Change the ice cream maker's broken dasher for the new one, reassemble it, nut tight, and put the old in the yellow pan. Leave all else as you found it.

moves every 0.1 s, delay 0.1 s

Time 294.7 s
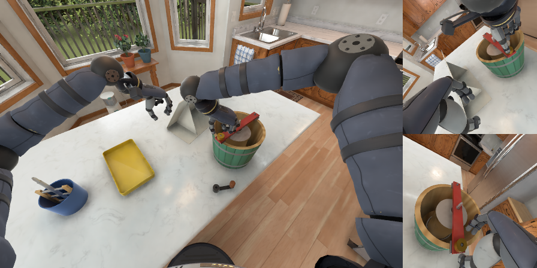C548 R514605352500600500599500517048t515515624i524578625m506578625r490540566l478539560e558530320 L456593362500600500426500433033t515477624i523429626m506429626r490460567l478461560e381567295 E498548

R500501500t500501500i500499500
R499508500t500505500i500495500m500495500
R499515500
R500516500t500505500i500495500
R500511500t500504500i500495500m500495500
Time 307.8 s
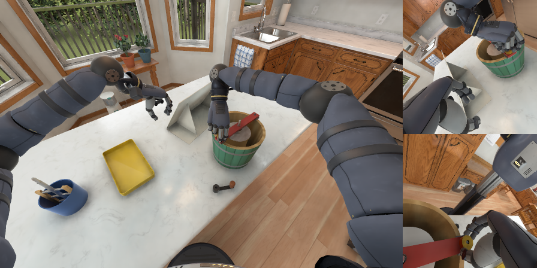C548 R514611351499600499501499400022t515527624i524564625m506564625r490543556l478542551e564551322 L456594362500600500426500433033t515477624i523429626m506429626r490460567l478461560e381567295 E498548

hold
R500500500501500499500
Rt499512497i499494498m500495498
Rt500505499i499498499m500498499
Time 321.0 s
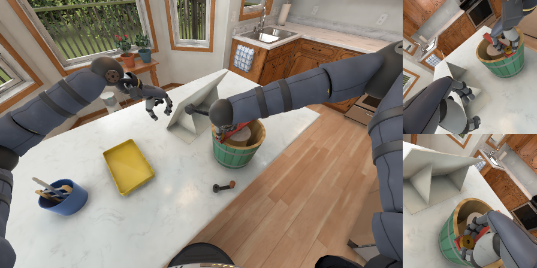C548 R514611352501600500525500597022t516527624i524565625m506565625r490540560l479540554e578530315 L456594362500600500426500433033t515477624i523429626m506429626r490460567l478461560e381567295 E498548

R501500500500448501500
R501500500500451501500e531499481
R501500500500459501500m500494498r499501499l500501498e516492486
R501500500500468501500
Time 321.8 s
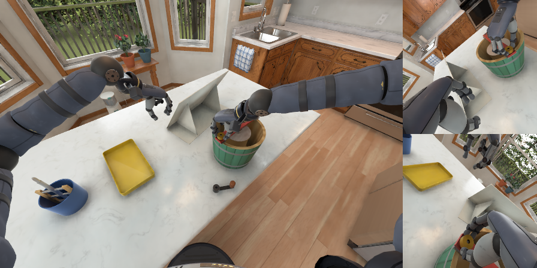C548 R514611351501600500421500562022t515528624i524565626m506565625r490542556l478542551e596526304 L456593362500600500426500433033t515477624i523429626m506429626r490460567l478461560e381567295 E498548

R501500501499474501500
R501500501499474501500
R500500501500470500500
R500500501500463500500
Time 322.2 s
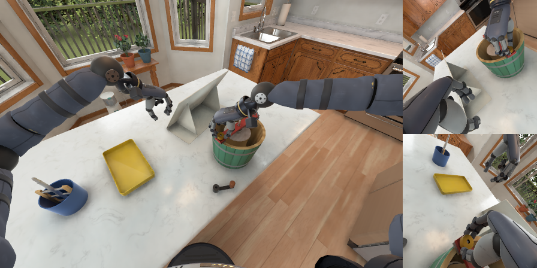C548 R514611351500600500404500527022t515528624i524565626m507566625r490542556l478542551e600537305 L456594362500600500426500433033t515477624i523429626m506429626r490460567l478461560e381567295 E498548

R500501501499457500500e483526516
R500501501499451500500
R500500501500447500500e463514523
R500501501500445500500
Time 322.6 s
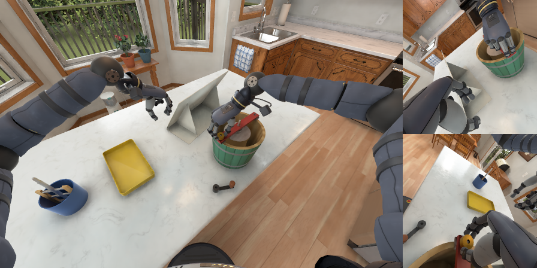C548 R514611352500600500408500462022t515528624i524565626m507566625r490542556l478542551e594548311 L456594362500600500426500433033t515477624i523429626m506429626r490460567l478461560e381567295 E498548

R500500501499445499500
R500500500499445499500e449504519
R500501500500446499500
R500501500500453499500e460496509
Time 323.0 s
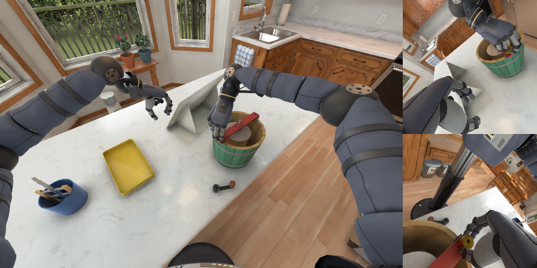C548 R514611352499600500464500407022t515528624i524565626m507566625r490542556l478542551e575552320 L456594362500600500426500433033t515477624i523429626m506429626r490460567l478461560e381567295 E498548

R500500500500463498500
R500500500500478498500
hold
R501500500500498499500
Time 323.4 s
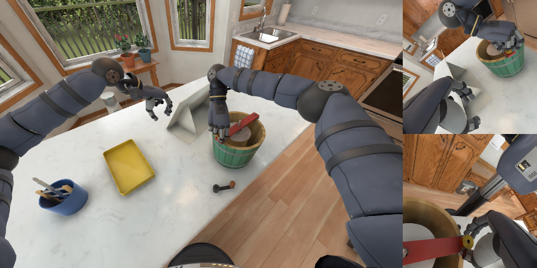C548 R514611352500600500508500400022t515528624i524565626m507566625r490542556l478542551e562551323 L456594362500600500426500433033t515477624i523429626m506429626r490460567l478461560e381567295 E498548

hold
hold
R500500500500501500500t499511497i499493498m500494498r500501500
R500501500500503500500t500504499i500497499m500498499
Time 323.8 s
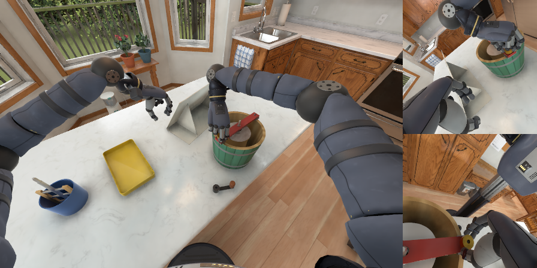C548 R514611352500600500509500400022t515528624i524565626m507566625r490542556l478542551e562551323 L456594362500600500426500433033t515477624i523429626m506429626r490460567l478461560e381567295 E498548

R500501500500514500500t500499500i500501500m500501500r500499500
R500500500501528500500t500498500i500502500m500502500r500499500e521501496
R500500500501541500500t500497500i499503500m500503500
R501500500500551500500t500496500i500504500m500504500e544500488
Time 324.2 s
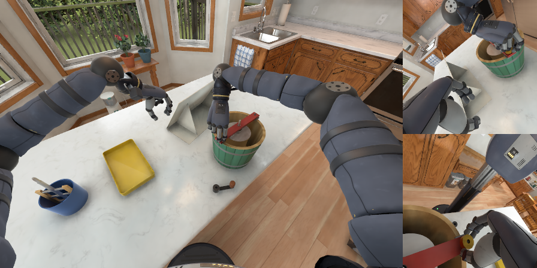C548 R514610352501600501480501402027t514526624i524567626m507568625r490542556l478542551e566551322 L456593362500600500426500433033t515477624i523429626m506429626r490460567l478461560e381567295 E498548

R501500499500555501500t501496500i499506500m500504500r500498502l500499501
R501499499500555501500i500504500r500499506l501498505e551494479
R500499499500555501500i500501500m500501500r500499506l500499504
R500499499500555501500l500499503e543487475
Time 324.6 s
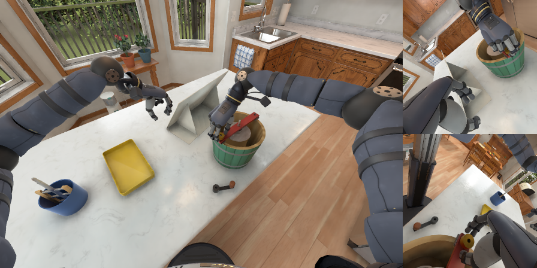C548 R514611352501600500416501446035t515522624i524573626m507572625r490540560l479540554e585551316 L456594362500600500426500433033t515477624i523429626m506429626r490460567l478461560e381567295 E498548

R500499499501551501500i500499500r500500502l500500502
R499498500501546501500r500500502e523476481
R499499500501539501500r500500502l500500502e509468488
R499500499500531501500r500500502
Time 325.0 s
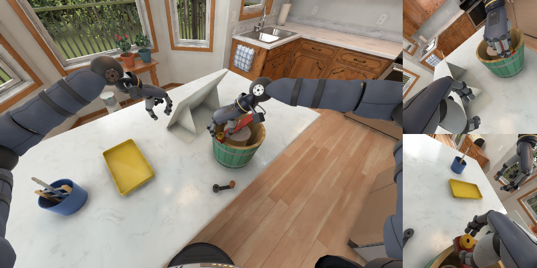C548 R514610352501600500401501516035t515522624i524572626m507572625r490540564l478540556e599543307 L456593362500600500426500433033t515477624i523429626m506429626r490460567l478461560e381567295 E498548

R500499499500526500500r500500502l500500502e496467494
R500500499500524500500
R500500500500524500500
R500500499500525500500l501500501e492483499
